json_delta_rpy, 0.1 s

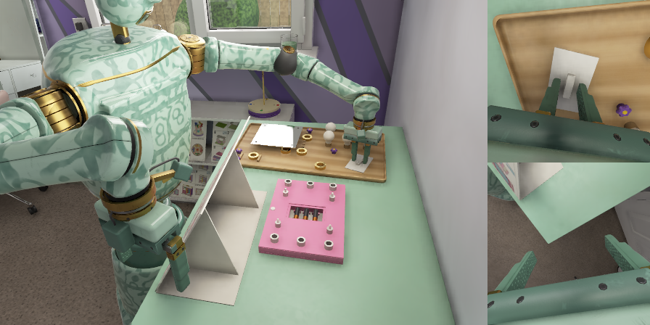R 509 -369 282, 0 1 -100, 100 3 0, 110. L 582 470 25, 2 -2 -100, -100 2 -2, 28. Base. Camera 854 -590 700, -49 68 -54, 84 55 -7

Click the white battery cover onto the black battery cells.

{"left": {"position": {"x": -0.1, "y": -0.1, "z": -0.5}}}
